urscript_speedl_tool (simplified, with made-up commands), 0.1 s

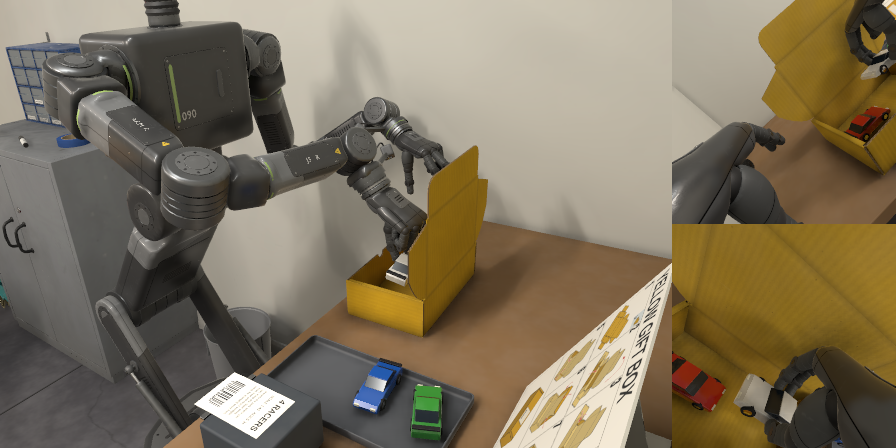R 108 482 893, 0 100 0, 84 0 -55, 32, tips 16 23 124, 24 70 125, 7 70 125, -10 43 56, -22 41 51. L 189 455 1179, 22 94 -27, -59 35 73, 96, tips 15 12 123, 24 -106 124, 6 -107 125, -10 -40 66, -21 -40 59. Base. Camera 1390, -2 41 91, 100 5 0

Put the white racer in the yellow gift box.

right: speedl(in_tool([-0.001, -0.002, 0.189, 0.00, 0.00, 0.00]), a=5)
right: rq_move(210)
right: set_thumb([0.000, 0.000, 0.000])
right: set_index([0.000, 0.000, 0.000])
right: set_middle([0.000, 0.000, 0.000])
right: set_ring([0.000, 0.000, 0.000])
right: set_little([0.000, 0.000, 0.000])
left: speedl(in_tool([0.000, 0.000, 0.000, 0.00, 0.00, 0.00]), a=5)
left: rq_move(0)
left: set_thumb([0.000, 0.000, 0.000])
left: set_index([0.000, 0.000, 0.000])
left: set_middle([0.000, 0.000, 0.000])
left: set_ring([0.000, 0.000, 0.000])
left: set_little([0.000, 0.000, 0.000])
set_base([0.000, 0.000, 0.00])
